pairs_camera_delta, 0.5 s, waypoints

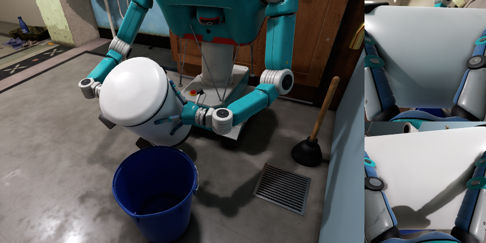R -205 -90 914, 91 24 -35, -42 49 -76, 126, tips 0 -105 99, 105 0 99, 0 105 99, -106 0 98. L -59 -49 851, -90 -23 37, 43 -46 78, 126, tips 0 104 100, 105 0 100, 0 -104 100, -106 0 98. Camera 871, -7 -78 -62

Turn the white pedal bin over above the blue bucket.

R: position x=+26 y=-11 z=-75 rotation rx=+17.7 ry=+6.7 rz=-8.5 thumb thumb_x=+0 thumb_y=+0 thumb_z=+0 index index_x=+0 index_y=+0 index_z=+1 middle middle_x=+0 middle_y=+1 middle_z=-2 ring ring_x=+0 ring_y=+0 ring_z=+1 | L: position x=+10 y=-17 z=-73 rotation rx=+19.8 ry=+6.2 rz=-8.3 thumb thumb_x=+0 thumb_y=+1 thumb_z=-2 index index_x=-2 index_y=+0 index_z=+3 middle middle_x=+0 middle_y=-2 middle_z=-3 ring ring_x=+0 ring_y=+0 ring_z=+0
